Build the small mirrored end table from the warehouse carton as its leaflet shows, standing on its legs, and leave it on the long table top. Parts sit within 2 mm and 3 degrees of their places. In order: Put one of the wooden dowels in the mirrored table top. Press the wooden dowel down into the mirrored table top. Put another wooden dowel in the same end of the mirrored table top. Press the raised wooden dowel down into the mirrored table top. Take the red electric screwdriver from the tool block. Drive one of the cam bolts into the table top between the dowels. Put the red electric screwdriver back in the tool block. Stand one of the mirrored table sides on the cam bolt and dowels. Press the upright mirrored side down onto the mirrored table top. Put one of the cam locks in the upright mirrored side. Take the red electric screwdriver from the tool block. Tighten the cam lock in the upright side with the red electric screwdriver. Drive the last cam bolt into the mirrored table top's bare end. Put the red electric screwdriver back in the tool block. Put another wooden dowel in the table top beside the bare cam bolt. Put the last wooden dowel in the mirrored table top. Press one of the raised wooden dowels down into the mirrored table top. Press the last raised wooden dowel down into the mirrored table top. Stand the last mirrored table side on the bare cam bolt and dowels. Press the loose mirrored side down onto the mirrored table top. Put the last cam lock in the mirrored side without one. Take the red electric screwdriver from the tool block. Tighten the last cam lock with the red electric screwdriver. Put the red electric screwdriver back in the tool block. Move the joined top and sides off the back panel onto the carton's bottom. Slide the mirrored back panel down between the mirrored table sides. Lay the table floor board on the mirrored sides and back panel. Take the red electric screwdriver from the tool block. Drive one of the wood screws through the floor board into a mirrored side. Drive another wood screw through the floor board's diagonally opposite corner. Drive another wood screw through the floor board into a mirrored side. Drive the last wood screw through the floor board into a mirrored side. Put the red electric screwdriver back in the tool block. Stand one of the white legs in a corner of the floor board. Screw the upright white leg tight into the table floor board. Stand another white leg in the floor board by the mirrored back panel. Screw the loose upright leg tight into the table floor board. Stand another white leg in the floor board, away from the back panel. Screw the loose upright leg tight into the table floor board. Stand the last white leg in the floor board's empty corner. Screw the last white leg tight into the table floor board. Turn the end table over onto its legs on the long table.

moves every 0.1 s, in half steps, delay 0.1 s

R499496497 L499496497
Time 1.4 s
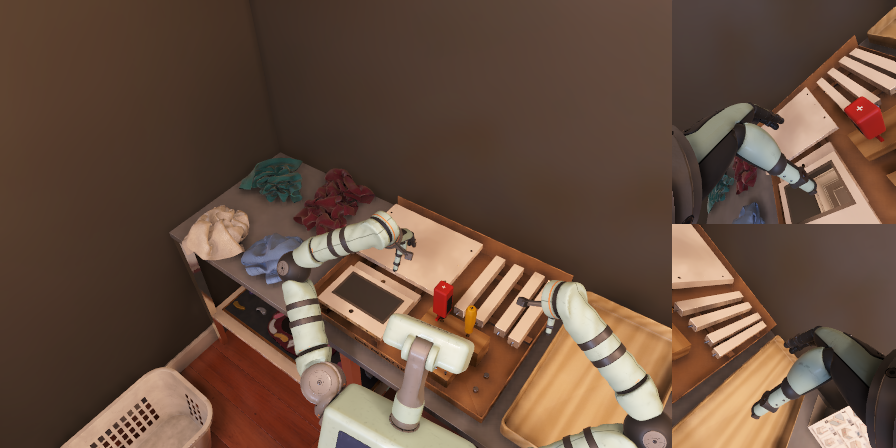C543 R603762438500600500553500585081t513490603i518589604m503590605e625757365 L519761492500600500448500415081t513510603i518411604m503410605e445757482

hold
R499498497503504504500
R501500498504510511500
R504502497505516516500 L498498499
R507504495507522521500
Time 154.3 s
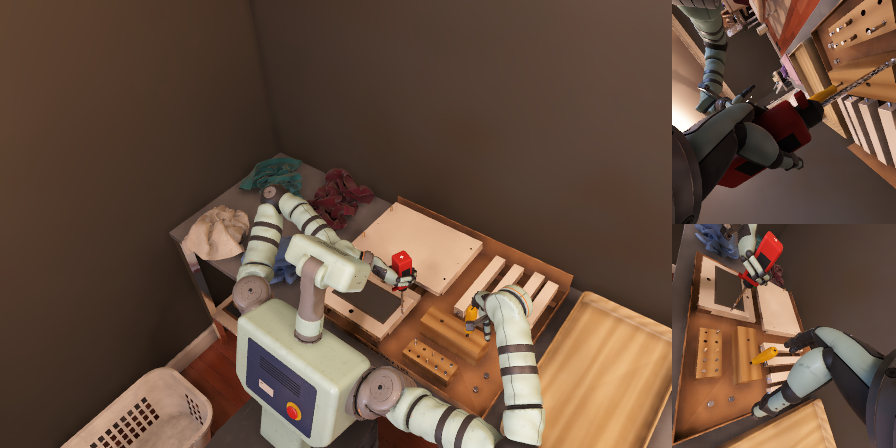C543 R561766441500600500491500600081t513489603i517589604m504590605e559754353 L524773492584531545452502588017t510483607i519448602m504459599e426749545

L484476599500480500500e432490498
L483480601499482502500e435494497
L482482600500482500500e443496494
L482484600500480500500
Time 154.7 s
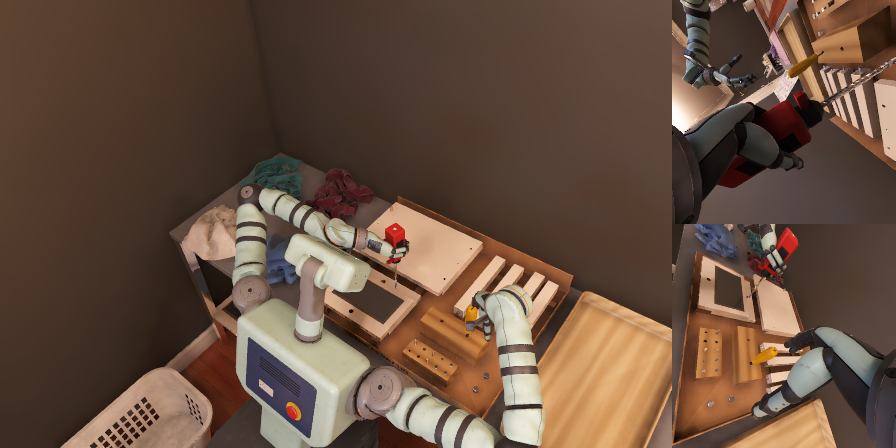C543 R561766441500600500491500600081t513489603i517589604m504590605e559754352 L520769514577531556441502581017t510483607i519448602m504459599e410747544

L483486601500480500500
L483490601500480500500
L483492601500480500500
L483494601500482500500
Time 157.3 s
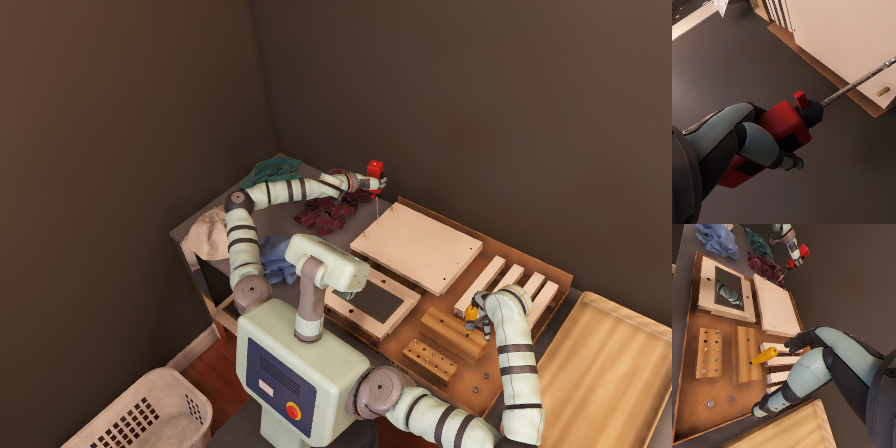C543 R561766441500600500491500600081t513489603i517589604m504590605e559754352 L507777597540531586409502542017t510483607i519448602m504459599e400754545

hold
hold
hold
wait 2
L498500495
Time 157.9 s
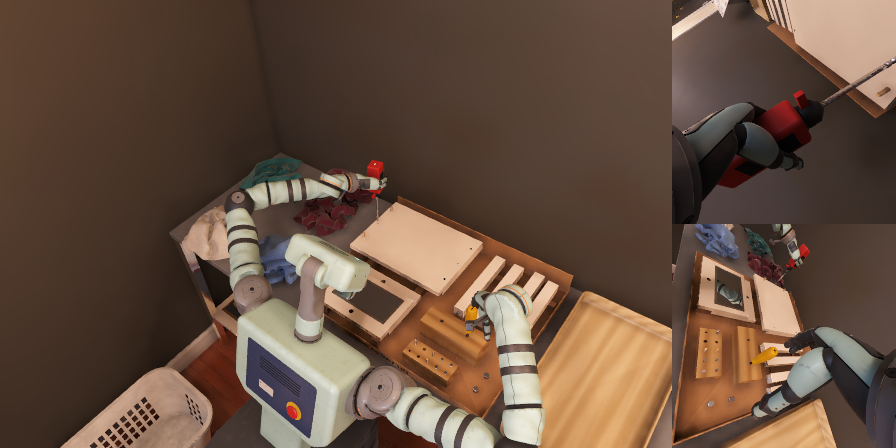C543 R561766441500600500491500600081t513489603i517589604m504590605e559754352 L507777597540531586409502542017t510483607i519448602m504459599e400754545

hold
L500500496
L500500496
hold
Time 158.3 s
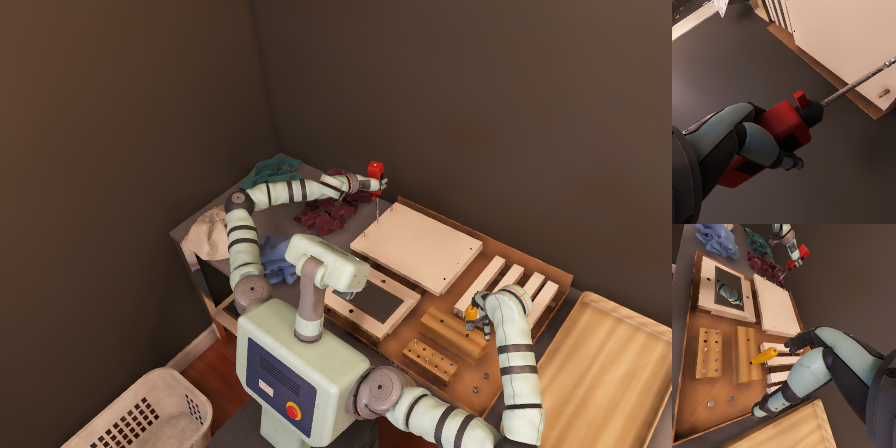C543 R561766441500600500491500600081t513489603i517589604m504590605e559754352 L508778596540531586409502542017t510483607i519448602m504459599e400755545

hold
hold
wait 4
L498496499
L497496501
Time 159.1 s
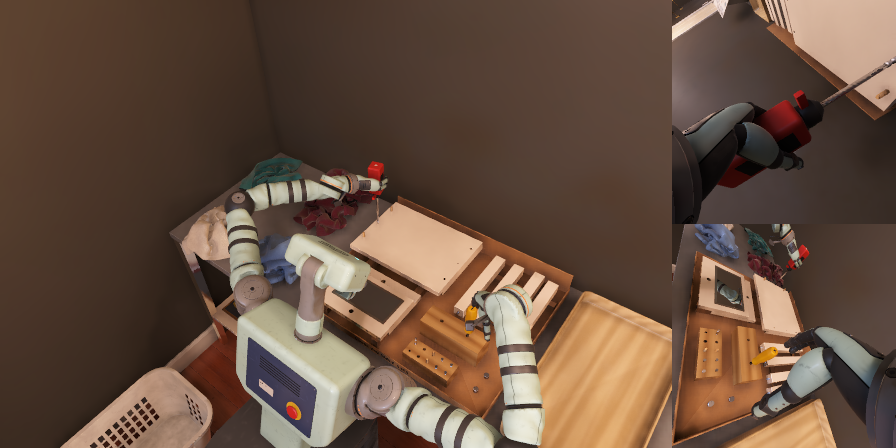C543 R561766441500600500491500600081t513489603i517589604m504590605e559754352 L508778596540531586409502542017t510483607i519448602m504459599e400755545

hold
hold
hold
hold
hold
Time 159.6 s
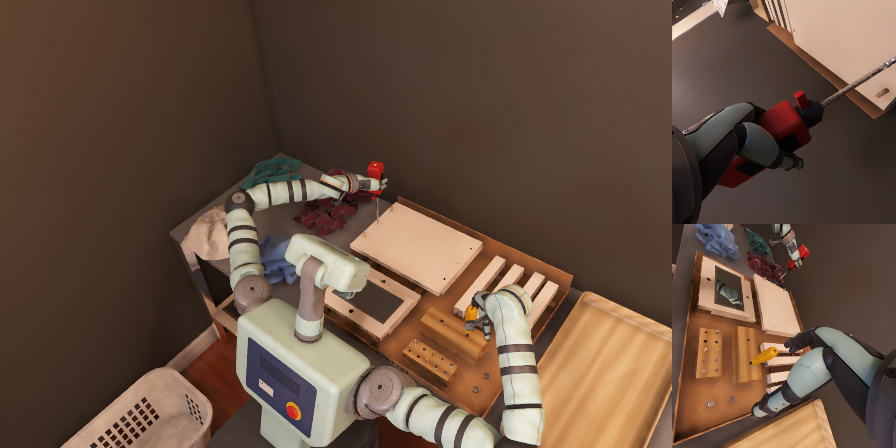C543 R561766441500600500491500600081t513489603i517589604m504590605e559754352 L507778597540531586409502542017t510483607i519448602m504459599e400755545

hold
hold
hold
hold
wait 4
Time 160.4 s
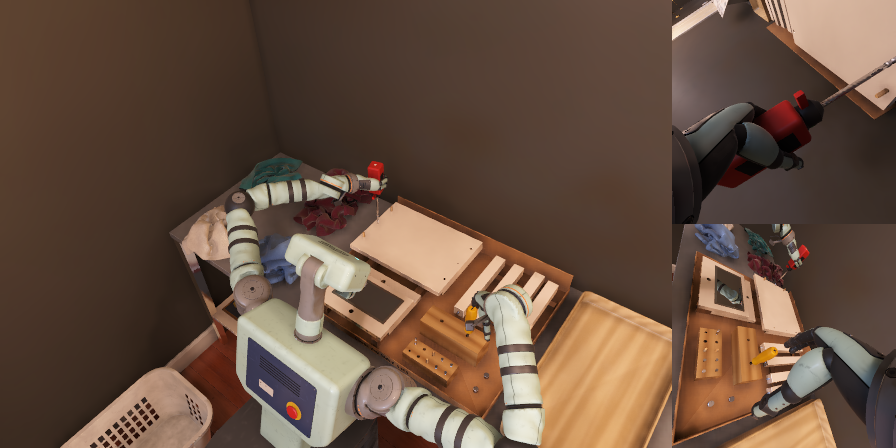C543 R561766441500600500491500600081t513489603i517589604m504590605e559754352 L507778597540531586409502542017t510483607i519448602m504459599e400755545

hold
hold
L497500496
L497502496
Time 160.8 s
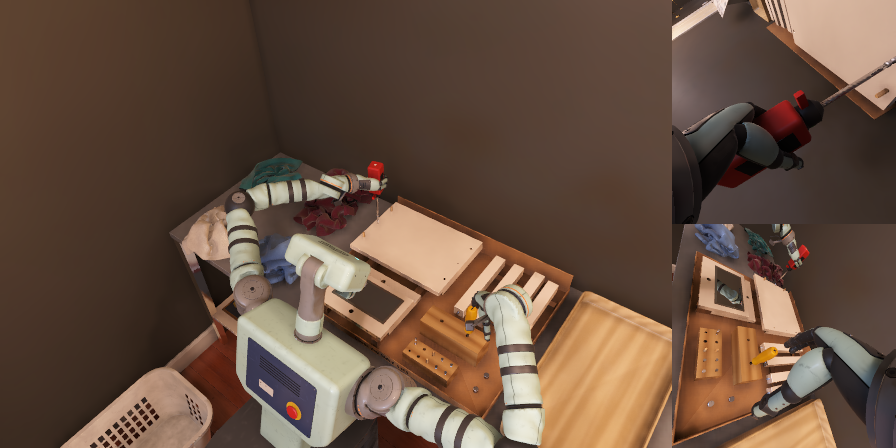C543 R561766441500600500491500600081t513489603i517589604m504590605e559754352 L507778597540531586409502542017t510483607i519448602m504459599e400755545

L497502496
L497502496
L497502496
L499500497
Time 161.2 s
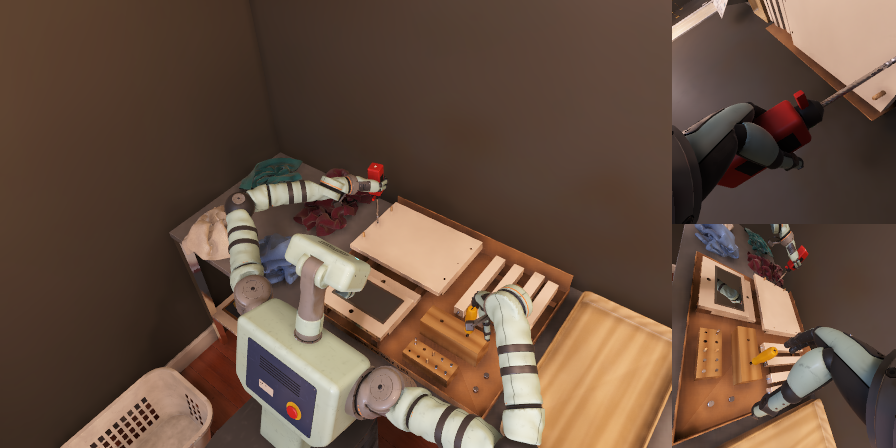C543 R561766441500600500491500600081t513489603i517589604m504590605e559754352 L507780597540531586409502542017t510483607i519448602m504459599e400756546

L499498497
hold
L498500499
hold
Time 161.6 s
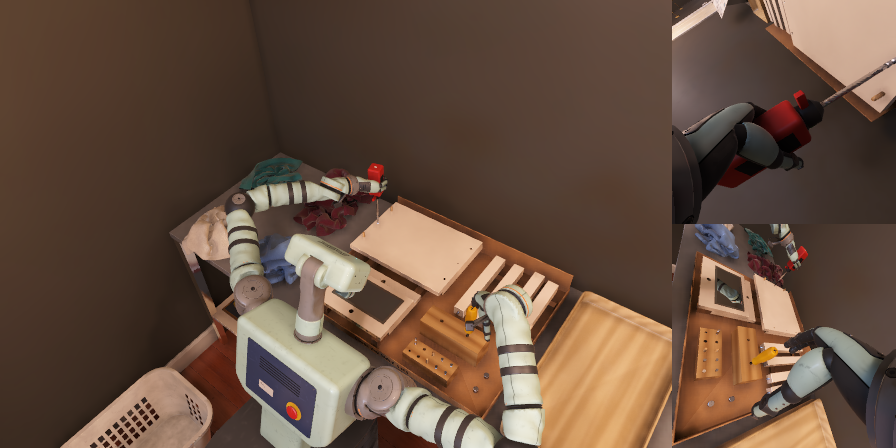C543 R561766441500600500491500600081t513489603i517589604m504590605e559754352 L507780597540531586409502542017t510483607i519448602m504459599e400756546

L498502499
hold
hold
L500504500
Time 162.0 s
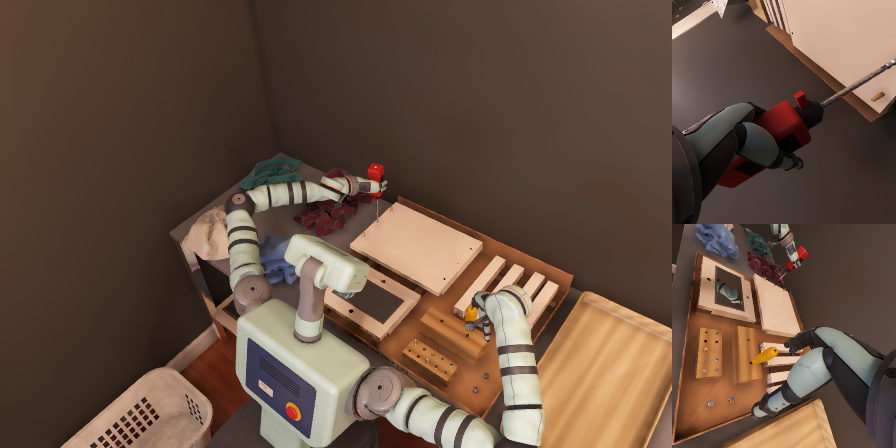C543 R561766441500600500491500600081t513489603i517589604m504590605e559754353 L507780596540531586409502542017t510483607i519448602m504459599e400756546

hold
hold
hold
L496504503
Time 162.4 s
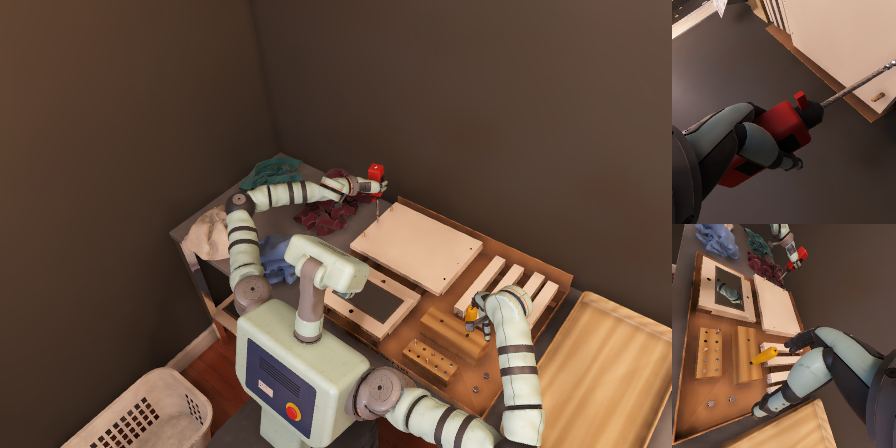C543 R561766441500600500491500600081t513489603i517589604m504590605e559754353 L508780596540532586409502542017t509483607i519448602m504459599e400757546

hold
L496504498
hold
L500502500
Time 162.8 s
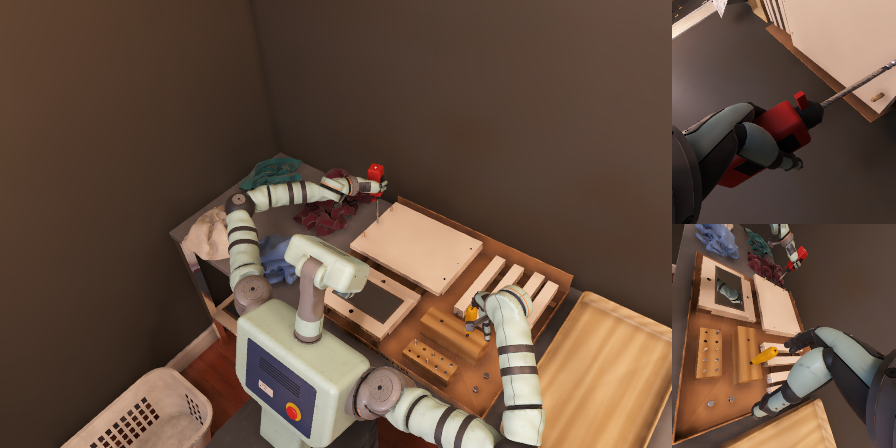C543 R561766441500600500491500600081t513489603i517589604m504590605e559754353 L507780596540531586409502542017t509483607i519448602m504459599e400757546

L499504502
hold
hold
hold
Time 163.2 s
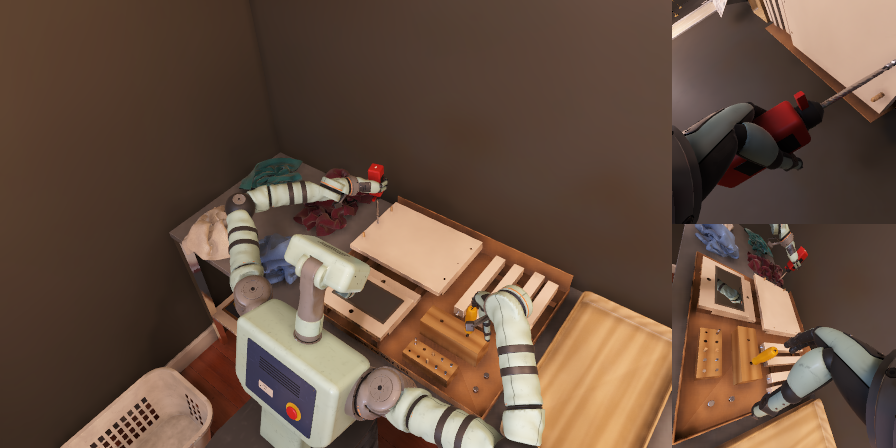C543 R561766441500600500491500600081t513489603i517589604m504590605e559754353 L507780596540531586409502541017t509483607i519448602m504459599e400757546

hold
hold
hold
hold
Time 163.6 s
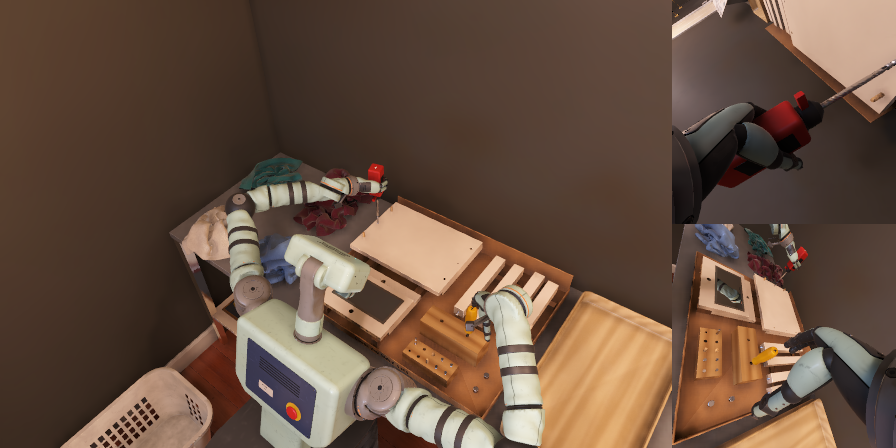C543 R561766441500600500491500600081t513489603i517589604m504590605e559754353 L508780596540531586409502542017t509483607i519448602m504459599e400757546

hold
hold
hold
hold
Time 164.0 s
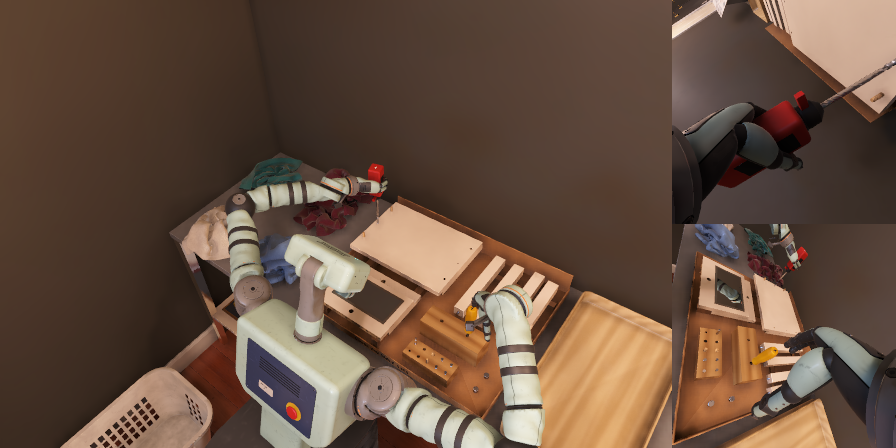C543 R561766441500600500491500600081t513489603i517589604m504590605e559754353 L508780597540531586409502542017t509483607i519448602m504459599e400757546

hold
hold
hold
hold
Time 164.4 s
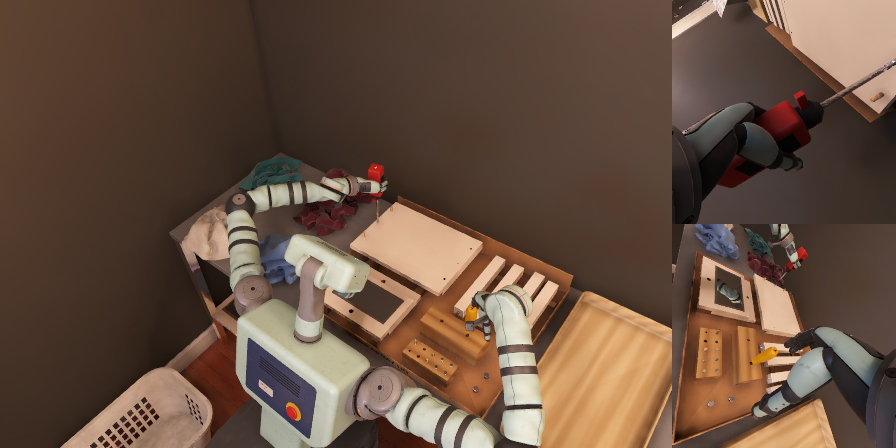C543 R561766441500600500491500600081t513489603i517589604m504590605e559754353 L508780597540531586409502542017t509483607i519448602m504459599e400757546

hold
L498506499
L498512499
L497516501
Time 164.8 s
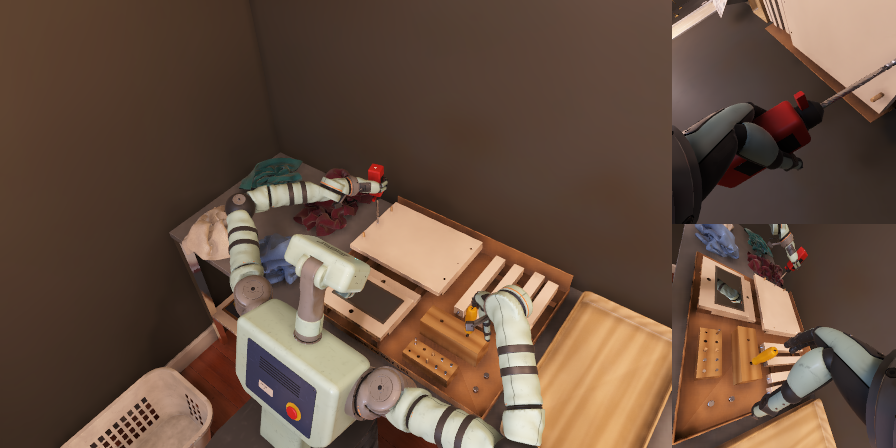C543 R561766441500600500491500600081t513489603i517589604m504590605e559754353 L508780596540531586409502542017t509483607i519448602m504459599e400757546

L498520504
L500522504
L499522506
L499524506
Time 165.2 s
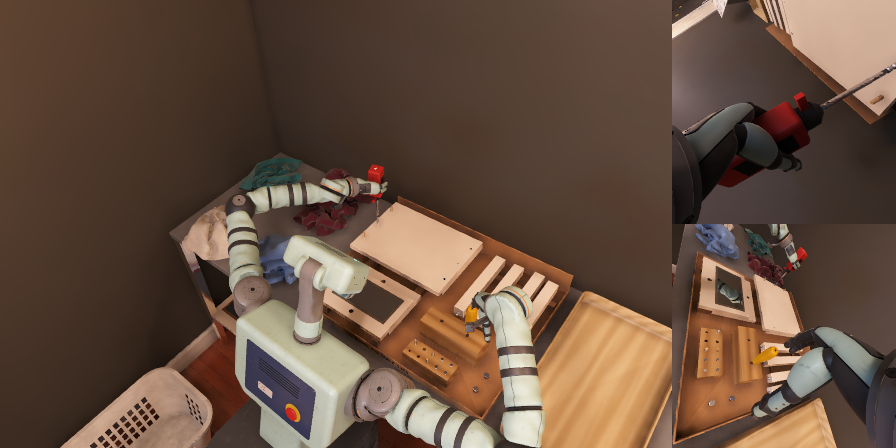C543 R561766440500600500491500600081t513489603i517589604m504590605e560754353 L508781596540532586409503541017t507483606i518448602m504459599e400758546

hold
hold
L498522508
hold
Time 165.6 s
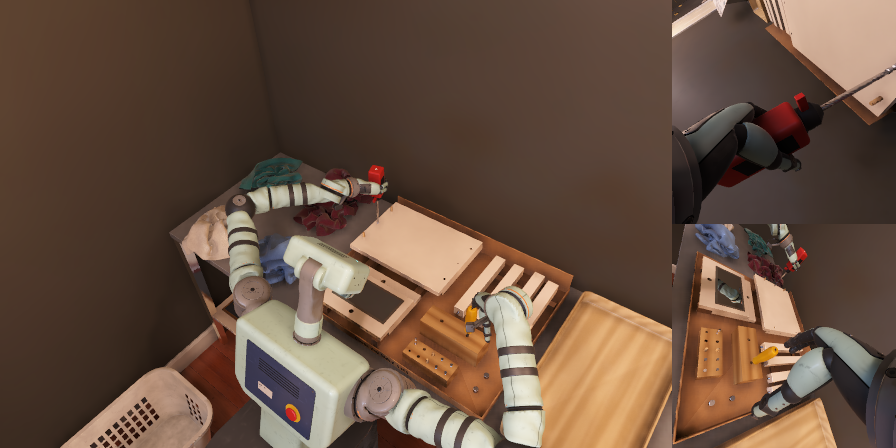C543 R561766440500600500491500600081t513489603i517589604m504590605e560754353 L508781596540532586409503541017t507483606i518448602m504459599e401758546

hold
L497520505
L497520505
L497520505
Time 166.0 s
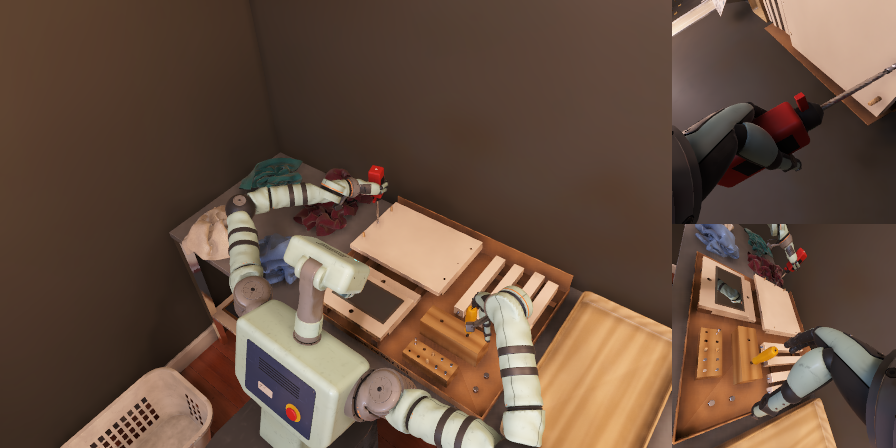C543 R561766440500600500491500600081t513489603i517589604m504590605e560754353 L507782596539532586409503541017t507483607i518448602m504459599e400758546

L497520505
L497520505
L499520506
L499520506
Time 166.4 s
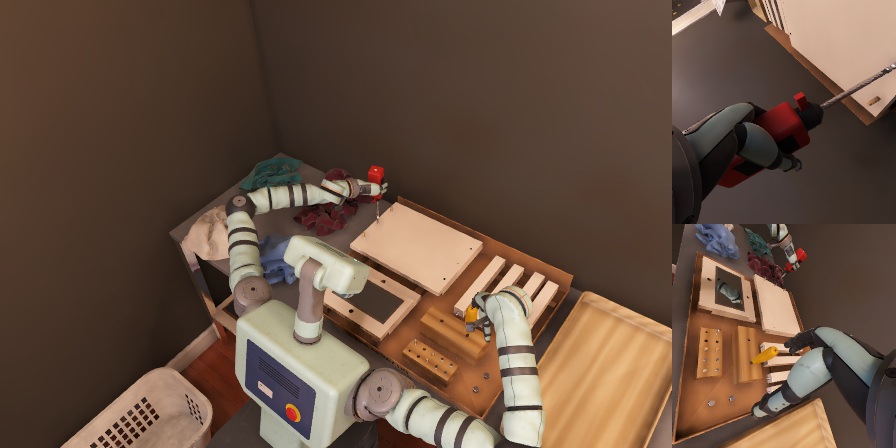C543 R561766440500600500491500600081t513489603i517589604m504590605e560754353 L507782596539532586409503541017t507483607i518448602m504459599e400759547

L497522505
hold
L499522506
hold
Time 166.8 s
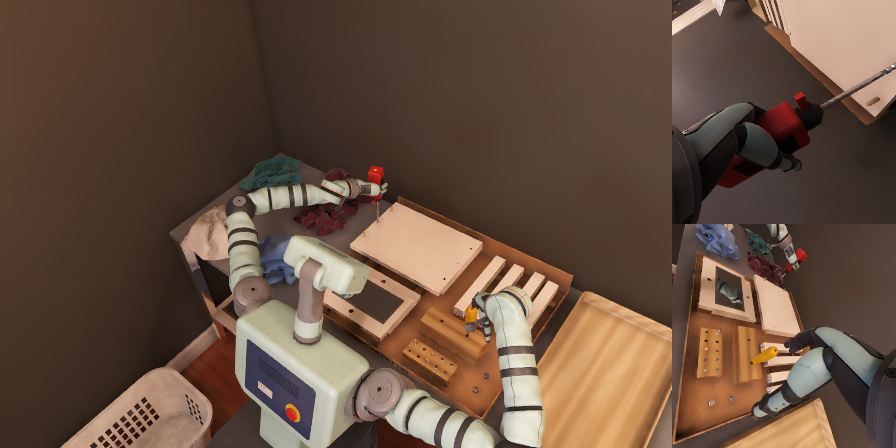C543 R561766440500600500491500600081t513489603i517589604m504590605e560754353 L507782596539532586409503540017t507483607i518448602m504459599e400759547

L499524506
hold
hold
L499524506
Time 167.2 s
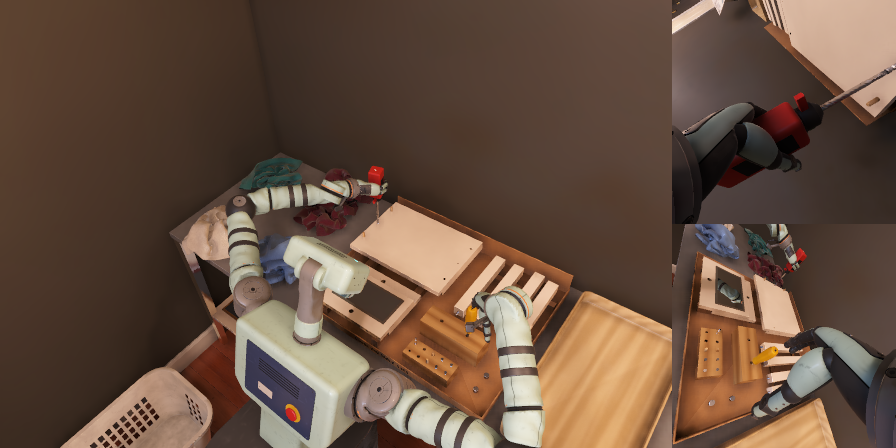C543 R561766440500600500491500600081t513489603i517589604m504590605e560754353 L507782596539532586408503540017t507483606i518448602m504459599e400759547

hold
hold
L498526508
hold
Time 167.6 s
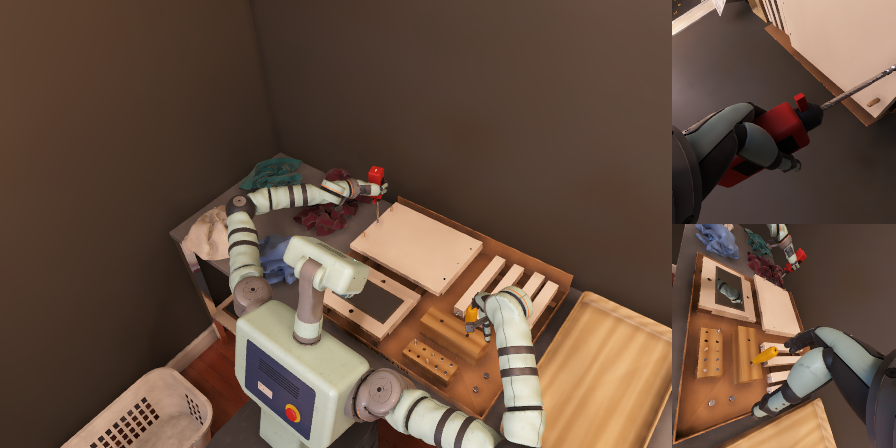C543 R561766440500600500491500600081t513489603i517589604m504590605e560754353 L507782596539532586409503541017t506483606i518448602m503459599e400759547

L498524508
hold
hold
hold
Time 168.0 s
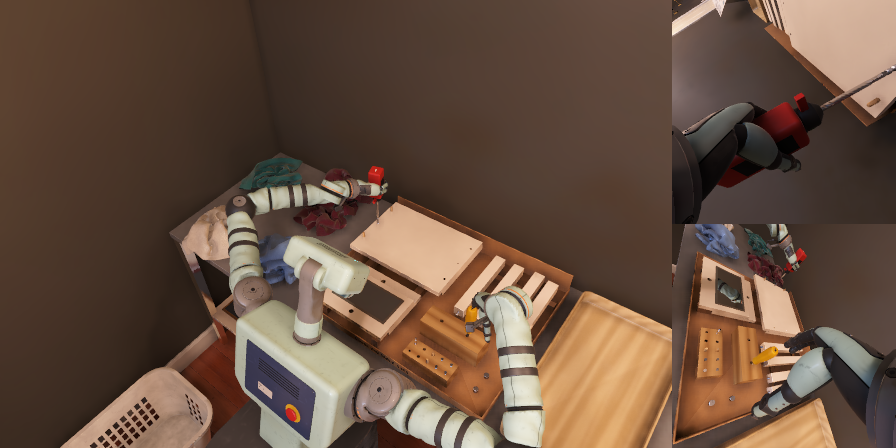C543 R561766440500600500491500600081t513489603i517589604m504590605e560754353 L507783596539532586409503541017t506483606i518448602m503459599e400759547

hold
hold
hold
hold
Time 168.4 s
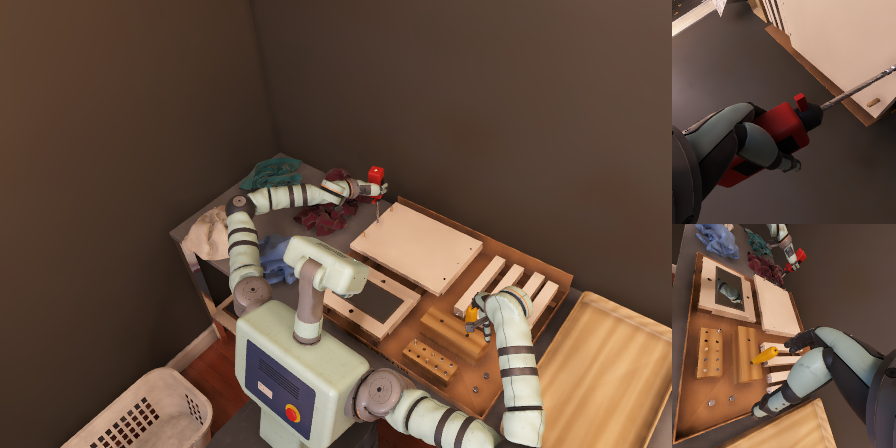C543 R561766440500600500491500600081t513489603i517589604m504590605e560754353 L507783596540532586409503541017t506483606i518448602m503459599e400759547

hold
hold
hold
hold
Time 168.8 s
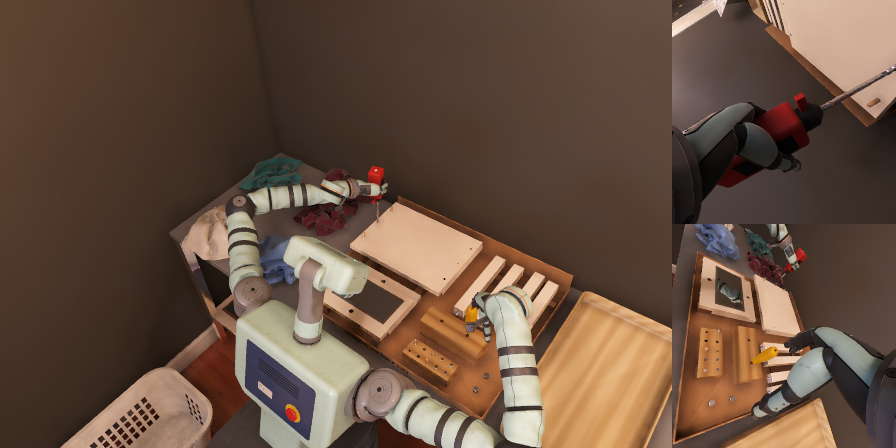C543 R561766440500600500491500600081t513489603i517589604m504590605e560754353 L507783596540532586409503541017t506483606i518448602m503459599e400759547

hold
hold
hold
hold
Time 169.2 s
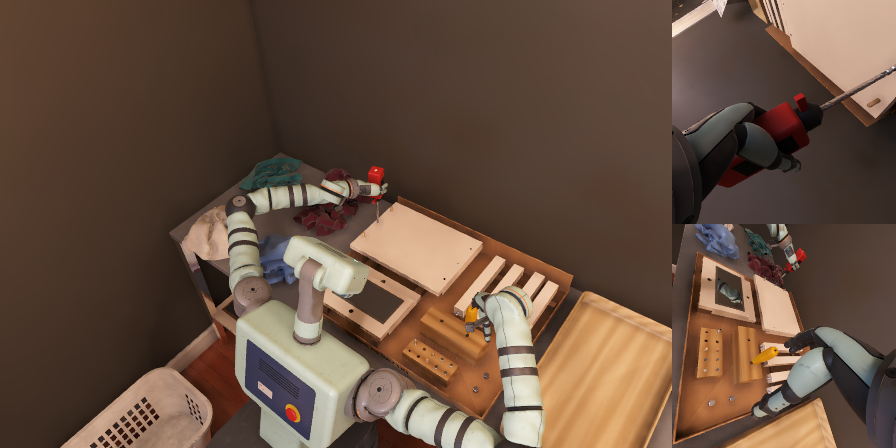C543 R561766440500600500491500600081t513489603i517589604m504590605e560754353 L507783596540532586409503541017t506483606i518448602m503459599e400759547

hold
hold
hold
hold
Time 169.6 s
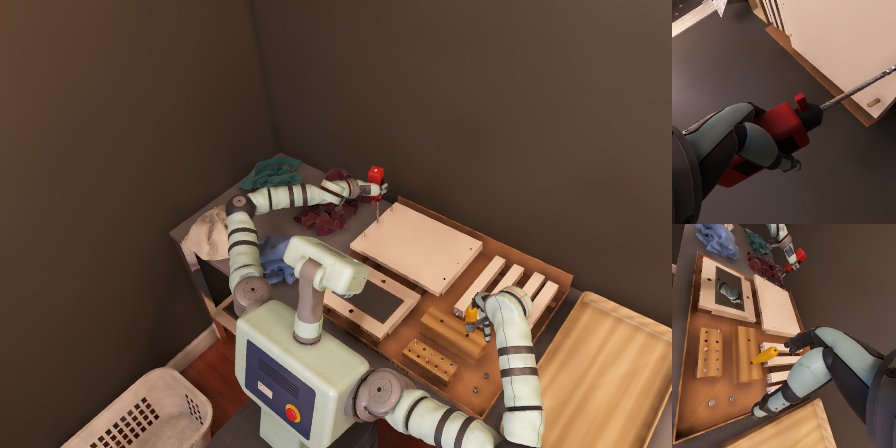C543 R561766440500600500491500600081t513489603i517589604m504590605e560754353 L507783596540532586409503541017t506483606i518448602m503459599e400759547

hold
hold
hold
hold
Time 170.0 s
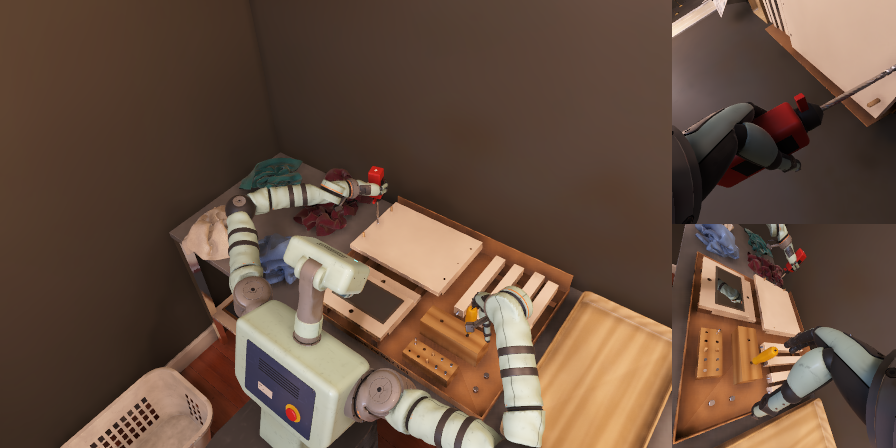C543 R561766440500600500491500600081t513489603i517589604m504590605e560754353 L507783596540532586409503541017t506483606i518448602m503459599e400759547

hold
hold
hold
hold
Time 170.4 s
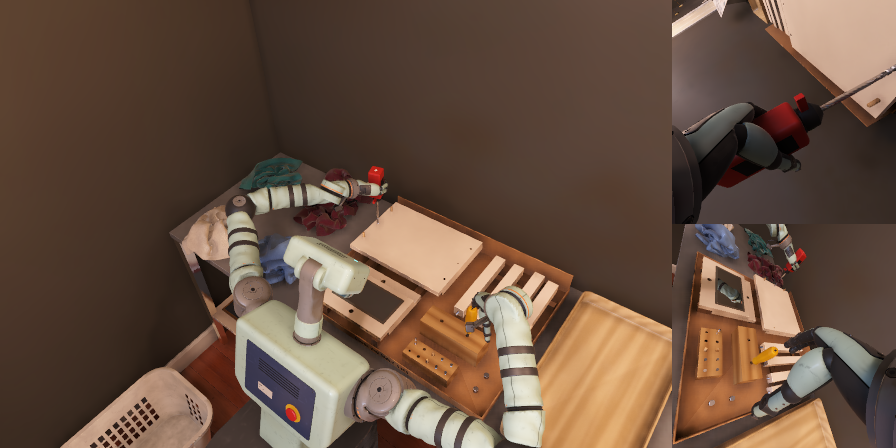C543 R561766440500600500491500600081t513489603i517589604m504590605e560754353 L507783596540532586409503541017t506483606i518448602m503459599e400759547

hold
hold
hold
hold
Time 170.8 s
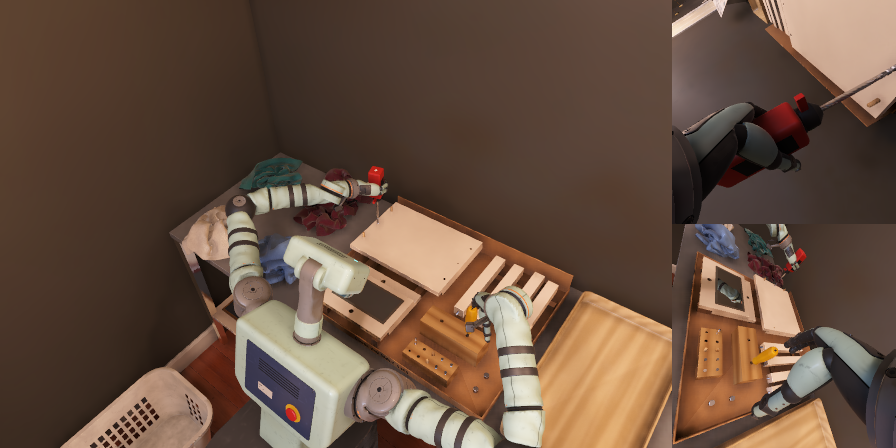C543 R561766440500600500491500600081t513489603i517589604m504590605e560754353 L507783596540532586409503541017t506483606i518448602m503459599e400759547

hold
hold
hold
hold
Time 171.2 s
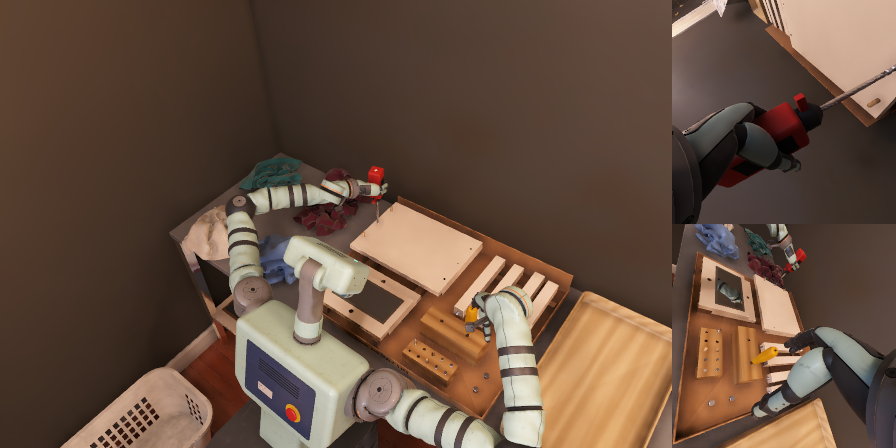C543 R561766440500600500491500600081t513489603i517589604m504590605e560754353 L507783596540532586409503541017t506483606i518448602m503459599e400759547

hold
L498514508
L498504508
L499488506
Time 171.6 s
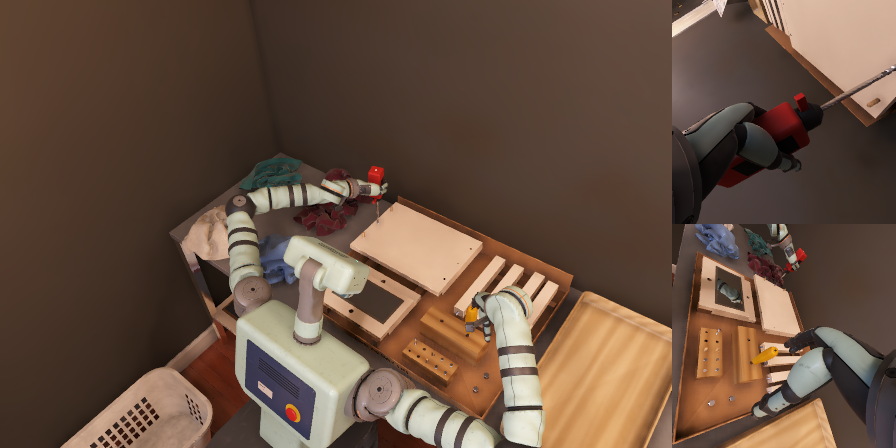C543 R561766440500600500491500600081t513489603i517589604m504590605e560754353 L508782596540533586409503541017t507483607i518448602m504459599e400759547

L496472503
L496458498
R495496493500500500500 L496458494
L496476494503500499500
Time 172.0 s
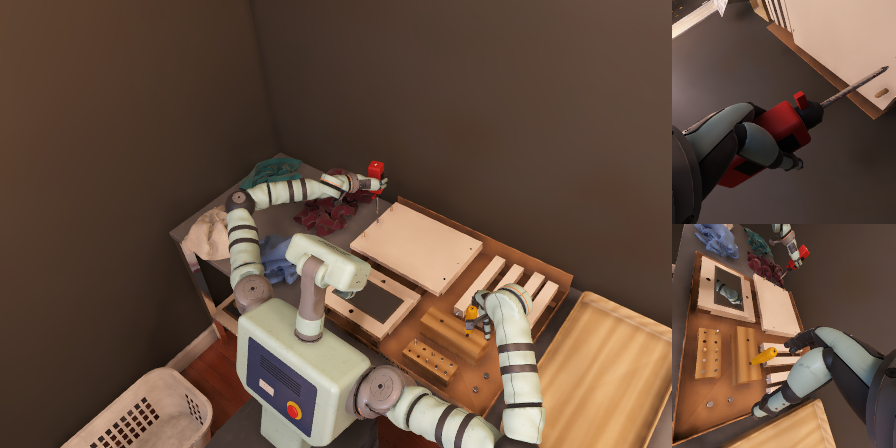C543 R561766441500600500491500600081t513489603i517589604m504590605e560754353 L508777597540531586409502542017t509483607i519448602m504459599e400755545

hold
L500500500
hold
hold
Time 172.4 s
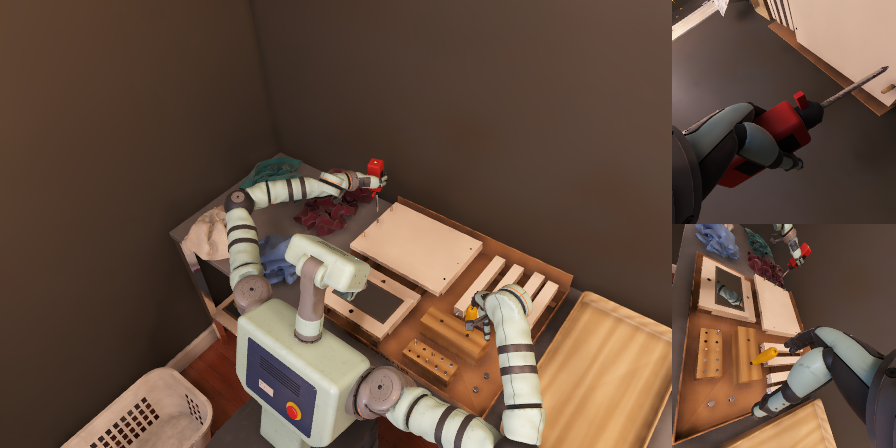C543 R561766441500600500491500600081t513489603i517589604m504590605e559754353 L508775597540530586409502542017t509483607i519448602m504459599e400753545

hold
hold
hold
L498502499
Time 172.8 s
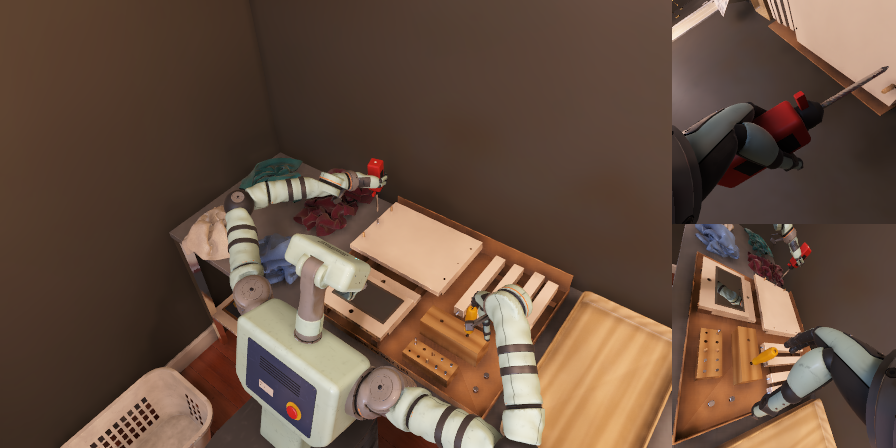C543 R561766441500600500491500600081t513489603i517589604m504590605e559754352 L507775597540530586409502542017t509483607i519448602m504459599e400753545

L498502499
R498498499
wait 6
L499498497
hold
hold
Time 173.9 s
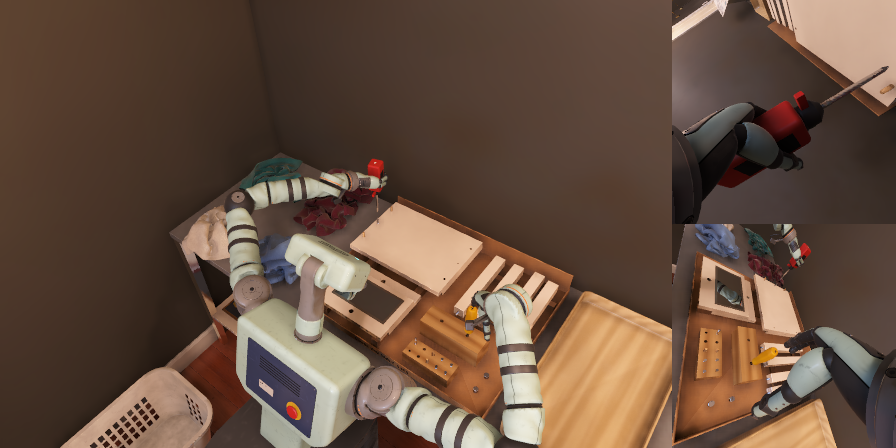C543 R561766441500600500491500600081t513489603i517589604m504590605e559754353 L508776597540530586409502542017t509483607i519448602m504459599e400754545

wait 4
L503498481
L512498463497502501500
L520496441497504501500
L529496419500506500500
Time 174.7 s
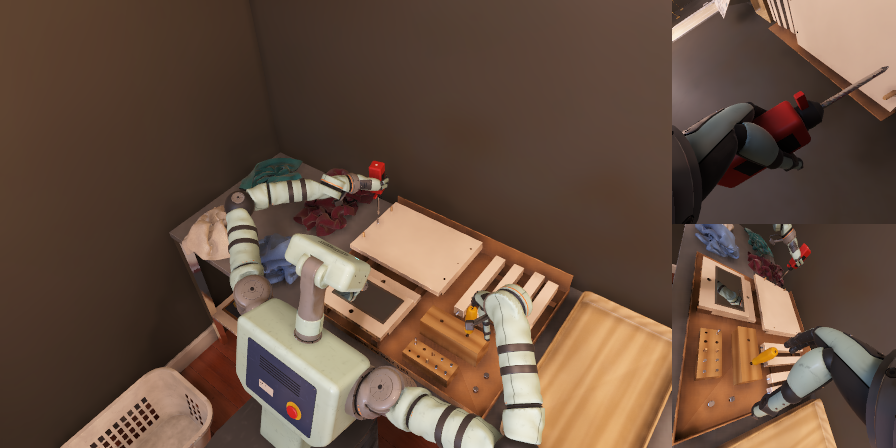C543 R561766441500600500491500600081t513489603i517589604m504590605e559754353 L509776593541531586409502542017t509483607i519448602m504459599e400754545

L534498405500508500500
L536498400498508499500
L536498400498506499500
L536498400498506499500
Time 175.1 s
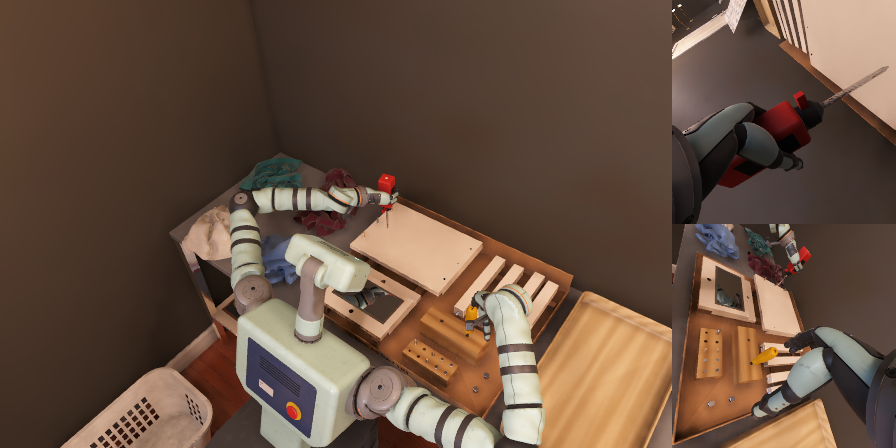C543 R561766441500600500491500600081t513489603i517589604m504590605e559754353 L517776574545531584412502547017t509483607i519448602m504459599e403756547

L536498400500508500500e552498503
L536498400499508502500e555496503
L536496400497508501500e560498501
L536498400498508499500e565502499
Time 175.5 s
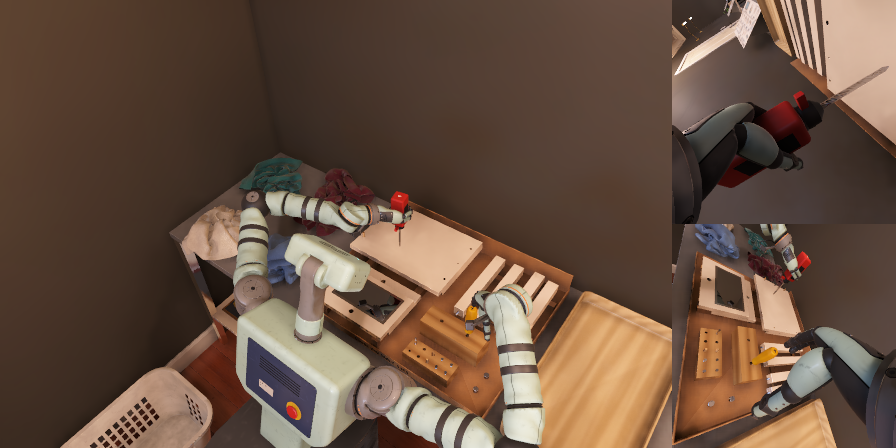C543 R561766441500600500491500600081t513489603i517589604m504590605e559754353 L525776552549531581414502551017t509483607i519448602m504459599e413757548

L535498401500508500500e570500494
L535498401500508500500e575496488
L535496399498508499500
L535498399497508501500
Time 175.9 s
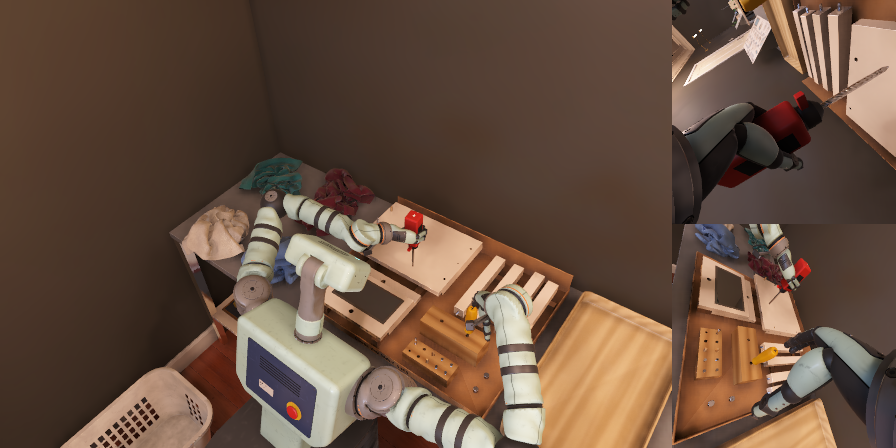C543 R561766441500600500491500600081t513489603i517589604m504590605e559754353 L534777530554532578417503556017t509483607i519448602m504459599e429756546

L535498401499508502500
L535496401500508500500
L534496401498508499500e581494458
L532498404498506499500e576494455
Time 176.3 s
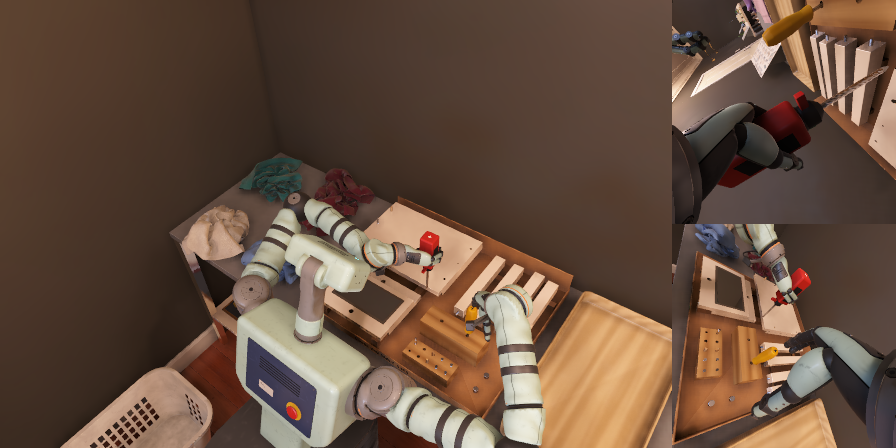C543 R561766441500600500491500600081t513489603i517589604m504590605e559754352 L543777508558532575420503560017t509483607i519448602m504459599e447755540

L527504418500506500500e565502459
L519510434500506500500e550510467
L511520461498504499500e532518480
L502526483e517522493
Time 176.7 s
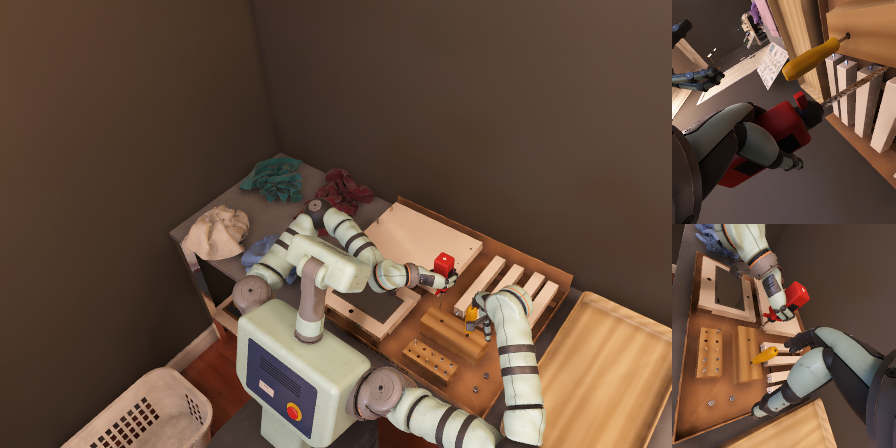C543 R561766441500600500491500600081t513489603i517589604m504590605e560754353 L550779490561533572423503564017t509483607i519448602m504459599e461755531

L496524494
L496514498
hold
hold
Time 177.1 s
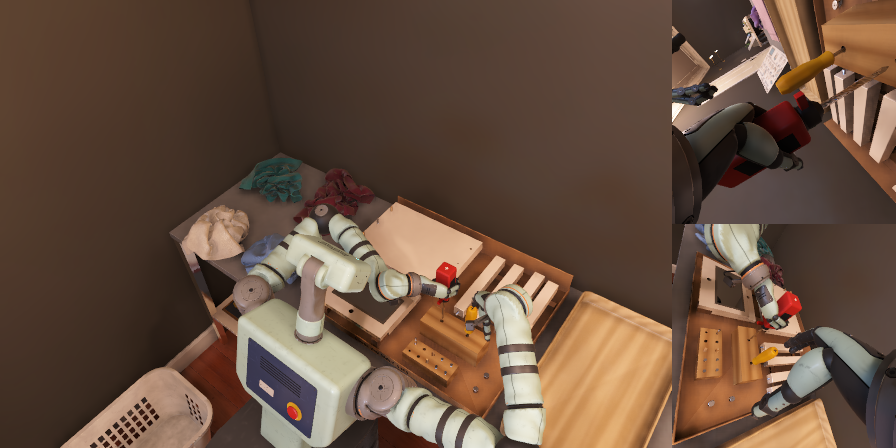C543 R561766441500600500491500600081t513489603i517589604m504590605e560754353 L551785488562533572423504564017t509483607i519448602m504459599e464759530

hold
hold
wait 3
L496492500
L495492502
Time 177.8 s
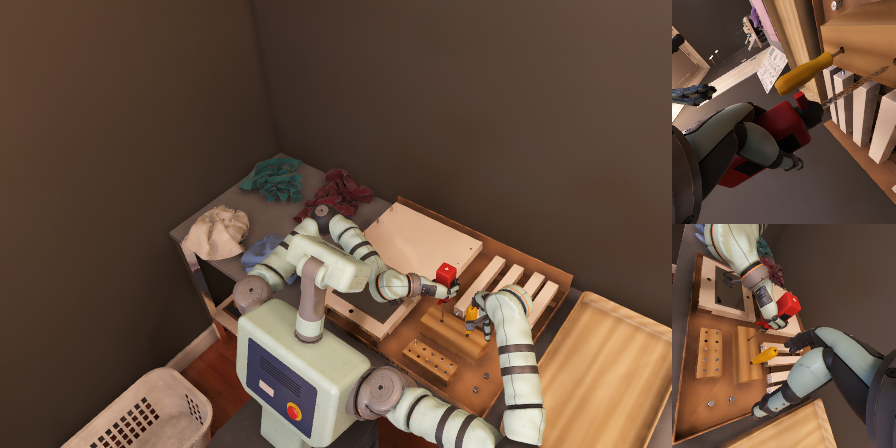C543 R561766441500600500491500600081t513489603i517589604m504590605e560754353 L551785488562533572423504564017t509483607i519448602m504459599e464759530

hold
hold
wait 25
L496500498
L496508500
